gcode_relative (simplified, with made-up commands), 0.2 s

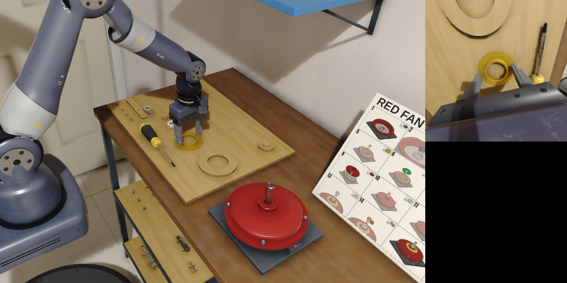R 518 19 37, 0 1 -100, -99 -16 0, 68. Base. Camera 52 -738 715, 46 63 -62, 82 -57 3

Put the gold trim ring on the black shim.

G91 G1 X0.0 Y0.2 Z-7.7
